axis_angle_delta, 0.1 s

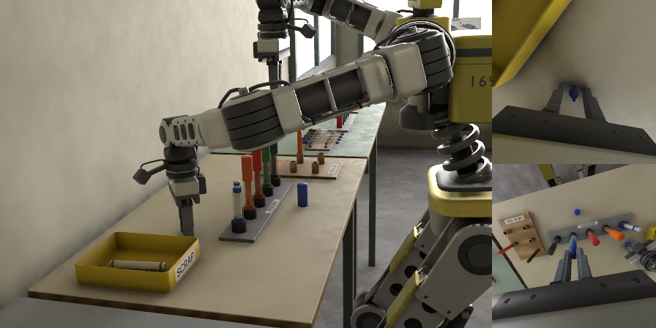R 353 -48 262, 0 0 -100, 3 100 0, 12. L 500 187 14, -1 0 -100, 51 -86 0, 35. Base. Camera 73 1201 464, 27 -92 -28, -96 -26 -5

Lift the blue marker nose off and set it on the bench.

right position: 0.0 0.0 0.0; gripper: 0.0
left position: 0.0 0.0 0.0; rotation: -0.13 0.68 0.72 0.1; gripper: 4.5
base: 0.0 0.0 0.0
